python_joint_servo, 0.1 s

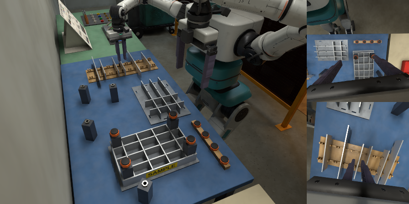R joints 120 72 -118 113 -81 87 -50, 399 -357 87, 0 1 -100, 100 -3 0, 24. L joints -28 135 58 104 132 -97 49, 372 235 299, 0 0 -100, 0 100 0, 128. Torso joints 305. Base. Camera 777 705 687, -37 -67 -64, -87 48 0
right.servo_j([2.086, 1.258, -2.053, 1.972, -1.421, 1.517, -0.866])
right.gripper.move(0.024)
left.servo_j([-0.494, 2.350, 1.016, 1.817, 2.310, -1.694, 0.859])
left.gripper.move(0.128)
torso.move(0.305)
base.move(0.000, 0.000, 0.000)

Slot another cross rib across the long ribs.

right.servo_j([2.093, 1.295, -2.126, 1.948, -1.468, 1.475, -0.833])
left.servo_j([-0.494, 2.350, 1.015, 1.816, 2.309, -1.695, 0.858])
